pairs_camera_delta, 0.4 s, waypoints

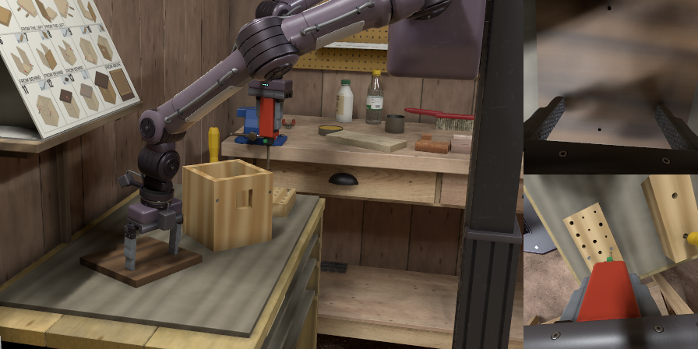R 20 -136 1899, -3 97 26, -86 -16 49, 42. L -229 171 1486, -12 94 33, 63 -18 75, 110. Base. Camera 595, 2 -97 -26

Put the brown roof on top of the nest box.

R: position x=+0 y=-1 z=-1 rotation rx=+0.1 ry=+0.0 rz=+0.0 grip=-10 | L: position x=+45 y=+28 z=-60 rotation rx=-7.6 ry=+28.0 rz=+2.3 grip=+1 | base forward=+0 left=+0 turn_left=+0.0
